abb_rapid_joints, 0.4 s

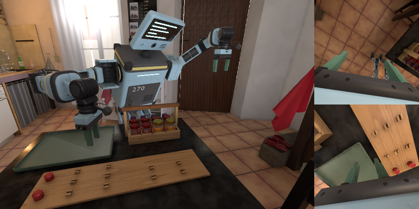R joints 122 74 -88 105 -90 92 -21, 472 -432 855, -2 0 -100, 79 -61 -1, 43. L joints 6 127 44 98 124 -96 32, 465 367 1079, 0 0 -100, 0 -100 0, 110. Torso joints 325. Base. Camera 1021 -483 1172, -79 51 -33, 55 84 -1
T_ROB_R: MoveAbsJ [121.6,74.1,-88.0,105.2,-89.6,92.1,-21.0], vmax, fine, tool0;
T_ROB_R: g_MoveTo 43.2;
T_ROB_L: MoveAbsJ [6.1,126.7,43.9,98.2,123.9,-95.6,31.8], vmax, fine, tool0;
T_ROB_L: g_MoveTo 110.0;
Set_torso [324.9];
Set_base [0.0,0.0,0.0];

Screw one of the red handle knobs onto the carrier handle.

T_ROB_R: MoveAbsJ [116.1,77.3,-87.5,88.7,-91.4,87.2,-35.4], vmax, fine, tool0;
